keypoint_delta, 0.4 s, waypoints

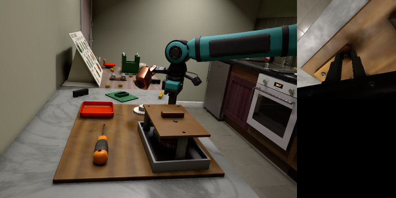R 117 294 765, 0 100 0, -34 0 -94, 21. Camera 334, 3 32 95, 100 -9 0

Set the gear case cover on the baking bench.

R499413497502500505500499496
